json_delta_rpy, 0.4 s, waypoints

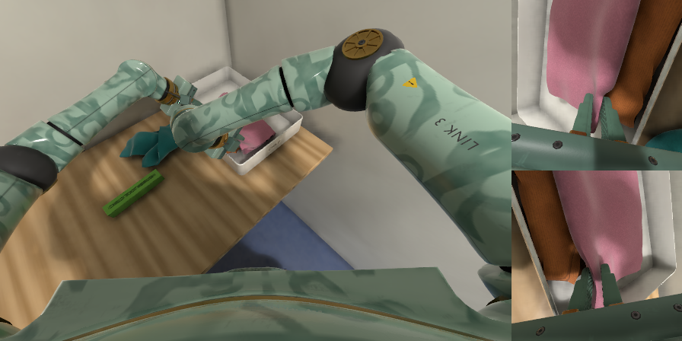R 521 40 50, 50 -35 -79, 53 -60 60, 14. L 658 166 49, 36 -48 -80, -53 60 -60, 13. Base. Camera 163 -2 484, 50 -2 -87, -3 -100 0

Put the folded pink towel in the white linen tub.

{"right": {"position": {"x": -3.6, "y": 2.9, "z": 5.0}, "rotation": {"roll": 11.0, "pitch": 9.3, "yaw": 0.9}, "grip": 0.28}, "left": {"position": {"x": -2.6, "y": 3.5, "z": 3.5}, "rotation": {"roll": 10.9, "pitch": 9.7, "yaw": 0.9}, "grip": 0.27}}
